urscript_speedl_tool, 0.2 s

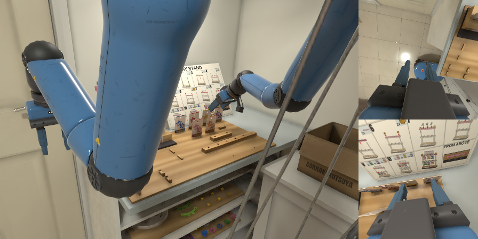R 189 376 1108, -39 73 57, 82 0 57, 64. L -308 304 558, -8 99 9, 82 2 57, 42. Base. Camera 483, 1 37 93, 100 -2 0

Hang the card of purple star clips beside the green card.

speedl(in_tool([0.009, 0.133, 0.027, 0.00, 0.02, -0.01]), a=5) # right
rq_move(80) # right
speedl(in_tool([0.000, 0.000, 0.000, 0.00, 0.00, 0.00]), a=5) # left
rq_move(141) # left
set_base([0.000, 0.000, 0.00])
